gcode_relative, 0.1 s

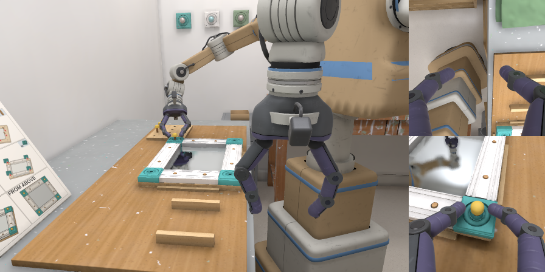R 388 -344 69, 18 81 -55, 98 -21 -1, 28, tips 0 -23 146, 0 22 147. L 356 348 170, 0 0 -100, 92 -40 0, 58, tips 0 38 146, 0 -37 146. Base. Camera 540 641 374, -24 -92 -30, -96 26 -3

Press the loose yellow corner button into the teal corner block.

T1 G91 G1 X0.0 Y0.1 Z7.4 A0.0 B0.0 C0.3 S29.2
T2 G91 G1 X0.0 Y0.0 Z0.0 A0.0 B0.0 C0.0 S57.9
